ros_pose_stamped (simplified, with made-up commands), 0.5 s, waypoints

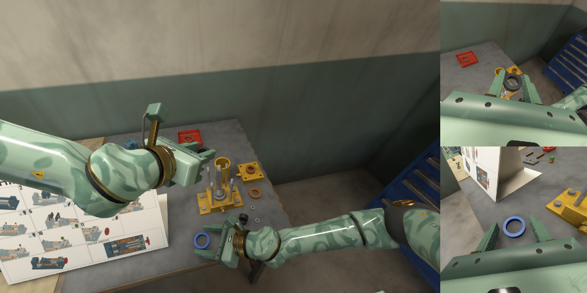R 352 -17 19, 43 76 -48, 87 -49 0, 64. L 426 -45 325, 62 -62 -48, -71 -70 0, 36. Base. Head -13 44. Camera 126 -18 621, 71 -16 -69, -22 -98 0
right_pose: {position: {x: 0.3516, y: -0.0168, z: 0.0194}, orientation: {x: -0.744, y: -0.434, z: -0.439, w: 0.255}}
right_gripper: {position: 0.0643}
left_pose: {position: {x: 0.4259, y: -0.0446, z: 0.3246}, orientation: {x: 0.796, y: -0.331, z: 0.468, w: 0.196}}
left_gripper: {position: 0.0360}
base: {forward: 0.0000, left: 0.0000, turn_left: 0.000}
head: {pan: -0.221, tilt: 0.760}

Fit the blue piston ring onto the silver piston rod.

right_pose: {position: {x: 0.3524, y: -0.0129, z: 0.0174}, orientation: {x: -0.744, y: -0.434, z: -0.439, w: 0.255}}
right_gripper: {position: 0.0243}
left_pose: {position: {x: 0.4263, y: -0.0445, z: 0.3245}, orientation: {x: 0.797, y: -0.330, z: 0.466, w: 0.196}}
left_gripper: {position: 0.0000}
base: {forward: -0.0003, left: 0.0001, turn_left: -0.001}
head: {pan: -0.226, tilt: 0.760}
